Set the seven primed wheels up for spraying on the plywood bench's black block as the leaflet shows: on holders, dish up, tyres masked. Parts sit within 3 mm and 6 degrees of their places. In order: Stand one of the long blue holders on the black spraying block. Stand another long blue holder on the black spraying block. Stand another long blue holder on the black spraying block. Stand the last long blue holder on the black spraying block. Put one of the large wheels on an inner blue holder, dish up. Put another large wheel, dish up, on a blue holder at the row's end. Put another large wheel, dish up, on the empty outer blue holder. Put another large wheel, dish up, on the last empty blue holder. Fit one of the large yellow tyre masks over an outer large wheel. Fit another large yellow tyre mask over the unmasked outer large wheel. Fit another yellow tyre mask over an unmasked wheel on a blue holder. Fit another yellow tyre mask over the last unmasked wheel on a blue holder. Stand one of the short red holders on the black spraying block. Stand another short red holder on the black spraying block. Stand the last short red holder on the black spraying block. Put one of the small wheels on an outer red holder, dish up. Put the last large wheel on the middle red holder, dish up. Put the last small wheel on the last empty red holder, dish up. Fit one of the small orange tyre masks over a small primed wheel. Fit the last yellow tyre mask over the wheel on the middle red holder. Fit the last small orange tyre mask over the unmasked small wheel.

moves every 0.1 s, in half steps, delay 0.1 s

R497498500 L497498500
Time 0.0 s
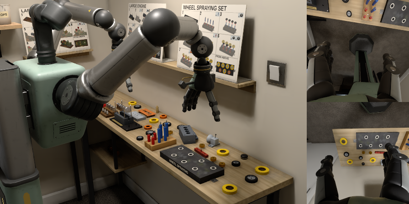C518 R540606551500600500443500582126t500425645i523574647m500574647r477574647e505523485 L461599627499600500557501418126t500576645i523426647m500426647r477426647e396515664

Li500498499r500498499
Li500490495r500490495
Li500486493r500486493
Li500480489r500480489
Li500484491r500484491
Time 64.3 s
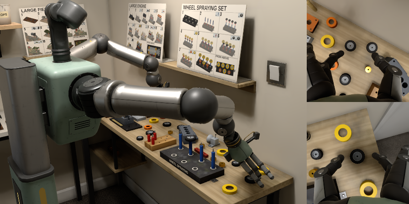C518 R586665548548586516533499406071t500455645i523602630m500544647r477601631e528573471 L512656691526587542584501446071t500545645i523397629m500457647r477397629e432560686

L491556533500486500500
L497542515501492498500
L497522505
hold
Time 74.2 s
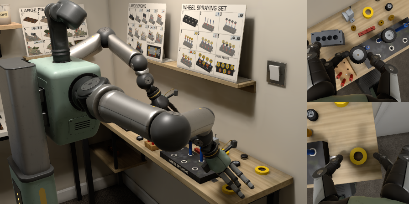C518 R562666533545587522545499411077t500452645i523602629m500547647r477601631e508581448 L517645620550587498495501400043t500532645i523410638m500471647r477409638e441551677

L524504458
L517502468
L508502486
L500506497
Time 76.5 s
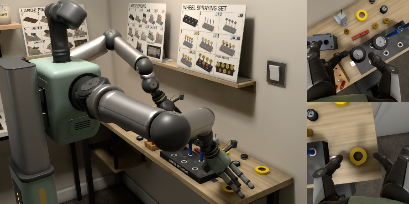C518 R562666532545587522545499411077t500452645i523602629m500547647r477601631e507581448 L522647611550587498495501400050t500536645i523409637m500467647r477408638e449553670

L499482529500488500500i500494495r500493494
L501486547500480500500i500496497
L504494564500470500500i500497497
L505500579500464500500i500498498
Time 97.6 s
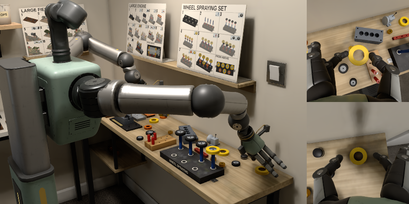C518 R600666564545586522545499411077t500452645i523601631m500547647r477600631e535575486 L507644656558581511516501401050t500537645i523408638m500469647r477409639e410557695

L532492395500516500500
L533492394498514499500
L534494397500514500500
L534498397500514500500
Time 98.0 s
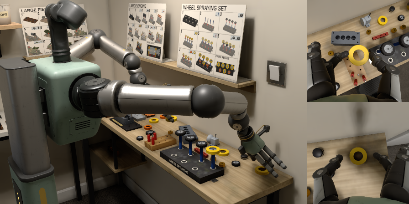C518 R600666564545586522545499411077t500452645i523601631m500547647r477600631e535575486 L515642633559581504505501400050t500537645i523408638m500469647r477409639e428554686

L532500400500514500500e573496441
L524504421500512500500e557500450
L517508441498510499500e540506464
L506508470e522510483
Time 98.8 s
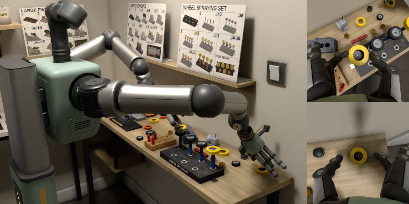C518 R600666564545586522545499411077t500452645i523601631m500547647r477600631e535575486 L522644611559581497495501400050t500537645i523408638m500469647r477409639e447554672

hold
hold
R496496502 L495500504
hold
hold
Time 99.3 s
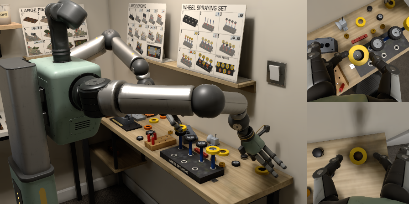C518 R600666564545586522545499411077t500452645i523601631m500547647r477600631e535575486 L522644611559581497495501400050t500537645i523408638m500469647r477409639e446554673

hold
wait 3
L498504503
L498510503
L499512502
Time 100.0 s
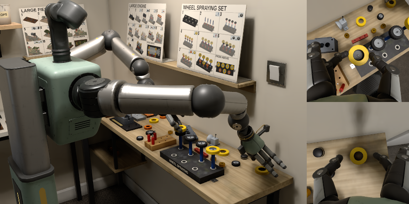C518 R600666564545586522545499411077t500452645i523601631m500547647r477600631e535575486 L522645612559581497495501400050t500537645i523408638m500469647r477409639e446554673

L499510502
L497510500
L497512500
L497514500
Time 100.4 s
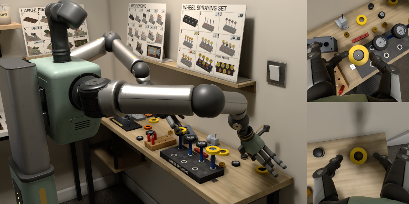C518 R600666564545586522545499411077t500452645i523601631m500547647r477600631e535575486 L522648612559581497495501400050t500537645i523408638m500469647r477409639e447556673

L497514500
hold
L497502500
hold
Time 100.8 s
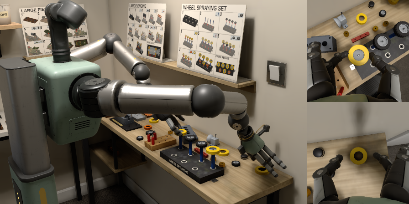C518 R600666564545586522545499411077t500452645i523601631m500547647r477600631e535575486 L522650612559581497495501400050t500537645i523408638m500469647r477409639e447558673

hold
R498512499t500503500i500502498m500497500r500502498
R500526497t500507500m500493500
R500530497t500510500m500490500
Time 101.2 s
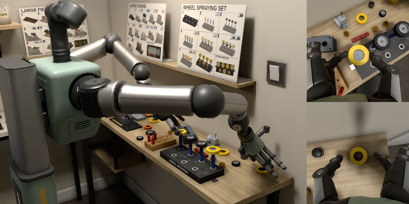C518 R600668564545586522545499411076t500452645i523600631m500546647r477600631e535576487 L522650612559581497495501400050t500537645i523408638m500469647r477409639e447558673

R499522502t500510500m500488500
R497514500t500510500m500488500
R497506500t500510500m500495500
Rt500505500m500495500
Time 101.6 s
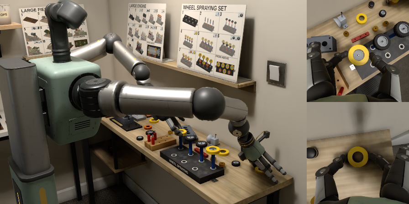C518 R601672564545586522545499411053t500462645i523600632m500533647r477600632e536578488 L522650612559581497495501400050t500537645i523408638m500469647r477409639e447558673

Rt500501500m500499500
Rt500502500i500502498m500493499r500502498
R498502496497500500500i500499500r500499500
Rt500504499i500498501r500499501
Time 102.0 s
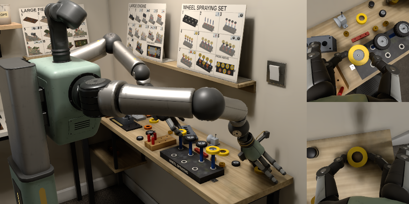C518 R600672564545586523545500411051t500463645i523600632m500532647r477599632e536578488 L522650612559581497495501400050t500537645i523408638m500469647r477409639e447558673

Ri500498501r500499501
Lt500497500i500501500m500504499r500496497
R497494498i500502498r500499500 L497498500t500499500i500501500m500502500r500499499
R497482498 L497496500t500501500i500499500m500499500r500499500
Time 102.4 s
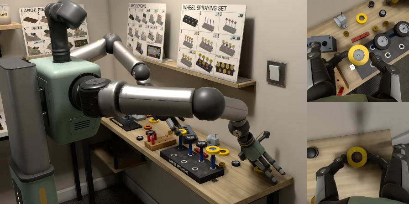C518 R600672564545586522545499411050t500463645i523593637m500530647r477597634e536578488 L522650612559581497495501400050t500537645i523409638m500469647r477409639e447558673

R492458501500504500500
R479436505500508500500i500504497r500496503 Lt500501500m500499500
R458422514500514500500e499462504 L497492500t500501500m500499500r500499500
R436420521498522499500e503460517 L497484500t500504500m500497500r500502501
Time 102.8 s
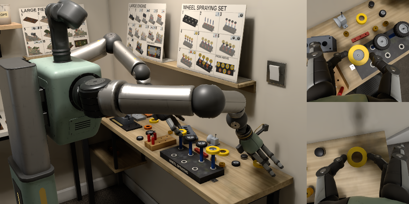C518 R598663564546586521541500409050t500463645i523592638m500531647r477594636e535575486 L522650612559581497495501400053t500538645i523407637m500468647r477409638e447558673

R420428527498526499500 L497476500t500507500i500498498m500492500r500497498
R413438529500528500500 L497472500t500507500i500492494m500491500r500494495
R409448529500528500500e512456560 L496478502502498501500t500504500r500494495
R408454530497528500500e509432577 L491484509502496501500t500501500r500491492
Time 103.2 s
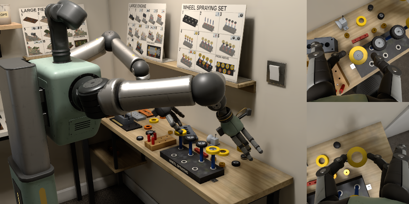C518 R581648570549586512523500403050t500463645i523594637m500531647r477591638e536567490 L522645612559581497495501400065t500544645i523406637m500461647r477408638e446555673

R412460528497528500500e501416589 L479486529499490504500i500496497r500491493
R413466527498528499500e491412596 L464484555499484509500i500496497
R407470527500528500500e477408609 L453484577499478512500i500496496
R403472530499530502500e466406618 L446486587500474514500i500496496
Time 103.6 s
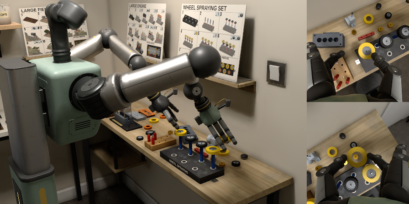C518 R562641575551586502503500400050t500463645i523594636m500531647r477591638e536551507 L517643620555584503504501400068t500544645i523401632m500459647r477401633e443552675

R407484527499528502500e457420616 L447492585500474514500r500497497
R419500524499524502500e458444605 L450496577498476513500i500498498
R448512515499516502500e474476572 L452502579498474513500
R474516506500510500500 L453506580498474513500r500496497
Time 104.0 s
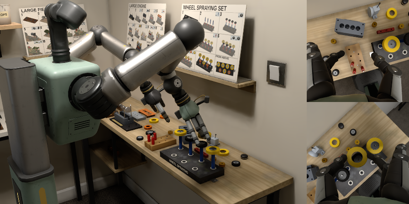C518 R544639580550586492485499401050t500463645i523594636m500531647r477591638e527534530 L506641639545589511523501403068t500544645i523402633m500458647r477400632e432549682

R490518500 L468508553499484509500
R496514499 L484506523499492504500i500495495r500497497
R498506499499500502500 L494506505r500499499
hold
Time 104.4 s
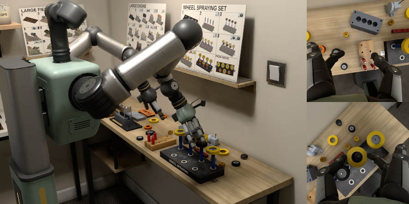C518 R542642581549586490482499402050t500463645i523594636m500531647r477591638e526535536 L500643649539591514533501405068t500544645i523403634m500458647r477397629e424550687

L498500499
hold
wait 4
R500500497 L500498497
L501498496
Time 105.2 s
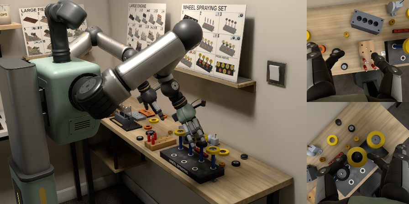C518 R542643581549587490482499402050t500463645i523594636m500531647r477591638e526535536 L500644649538591515533501406068t500544645i523402633m500458647r477397629e425550687

hold
hold
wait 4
R498504496
R497508493
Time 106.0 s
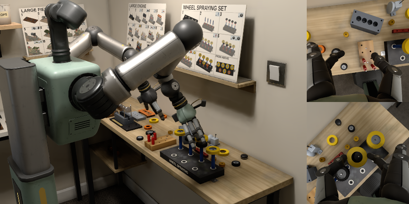C518 R542643581549587490482499402050t500463645i523594636m500531647r477591638e526535536 L500644649538591515533501406068t500544645i523402633m500458647r477397629e425550687

R497510493
R498510496
R497512498
R498512499
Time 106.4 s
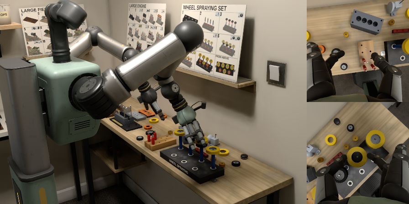C518 R542645580549587490482499402050t500463645i523594636m500531647r477591638e527536536 L500644649538591515533501406068t500544645i523402633m500458647r477397629e425550687

R498514499
R498514499
hold
hold
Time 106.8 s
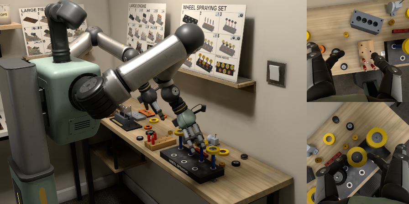C518 R542648580549587490482499402050t500463645i523594636m500531647r477591638e528538537 L500644649538591515533501406068t500544645i523402633m500458647r477397629e425550687

hold
R498500499
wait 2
R498498499t500502500i500501499m500497500
R498496499t500499500i500501500m500499500
Rm500501500
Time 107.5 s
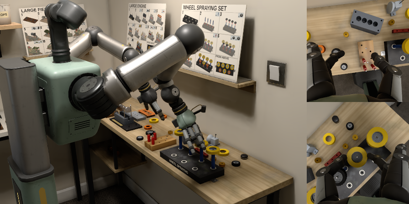C518 R542648580549587490481499402050t500463645i523594637m500531647r477591638e528538537 L500644649538591515533501406068t500544645i523402633m500458647r477397629e425550687

R500496497t500499500i500501499
R500492497t500499500m500501500
R498486499t500498500i500498502m500502500
R497478500t500495500i500499501m500505500r500501500
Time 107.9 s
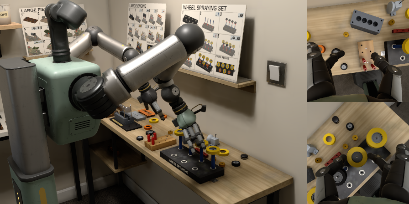C518 R542648580549587490481499402052t500462645i523594636m500532647r477591638e528538537 L500644649538591515533501406068t500544645i523402633m500458647r477397629e425550687

R498472499t500492500i500505497m500510500r500506496
R502468501500496500500t500489500i500507494m500513500r500508494
R504468505500492500500i500506495m500511500
R509474509500486500500t500495500r500505496
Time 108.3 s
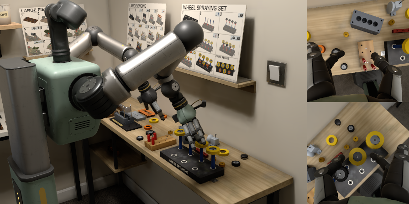C518 R542642580549587490483499402067t500456645i523596635m500540647r477596635e527535534 L500644649538591515533501406068t500544645i523402633m500458647r477397629e425550687

R517482514500480500500i500506494r500504496
R531494529500468500500i500504497e505502479
R544504541500456500500i500504496r500503497e511510474 L498500499
R550514547500448500500i500504496r500502498e523532465
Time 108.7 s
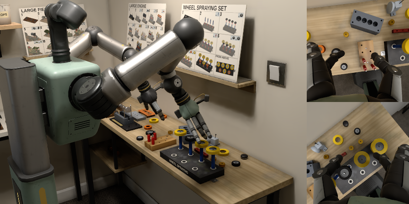C518 R546639584550587498499499400078t500451645i523599633m500547647r477599632e527533530 L500644649538591515533501406068t500544645i523402633m500458647r477397629e425550687

R550524547500446500500e535558454
R550534547502446501500e541578448
R551542546503446500500e535578454
R551552546503446500500r500503498e530584460
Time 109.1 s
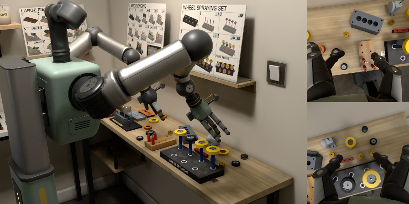C518 R556643594547587514533498405078t500451645i523602629m500547647r477598633e533544521 L500644649538591515533501406068t500544645i523402633m500458647r477397629e425550687

R549562545502446501500e525582471
R537568534502456501500r500504496e517564490
R524570525501466498500r500503497e510548502
R511558512501478498500e508540506
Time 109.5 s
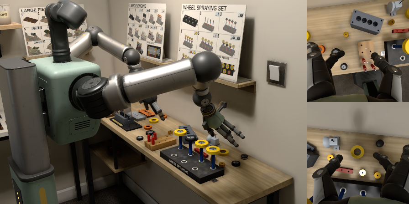C518 R568656605537587533568499427078t500451645i523602629m500547647r477600631e538559515 L501644648538591515533501406068t500544645i523402633m500458647r477397629e425550687

R501542506503488500500e507538500
R497522500e504524498
R498506499e502512501
Re500504503
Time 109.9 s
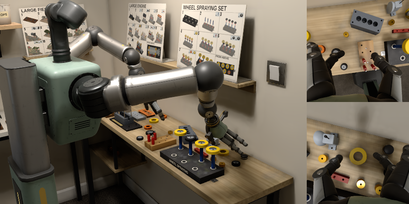C518 R570666607533586537576499435078t500451645i523602629m500547647r477602629e540565515 L500644649538591515533501406068t500544645i523402633m500458647r477397629e425550687

hold
hold
hold
R497514498t500503500m500497500
R497528498t500507500m500494500
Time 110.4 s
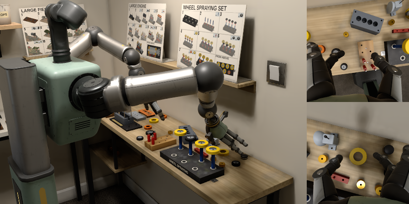C518 R570666607533586538576499435078t500451645i523602629m500547647r477602629e540566515 L500644649538591515533501406068t500544645i523402633m500458647r477397629e425550687

R497530498t500510500m500490500
R498522499t500510500m500489500
R498514499t500509500m500488500
R498508499t500510500m500494500
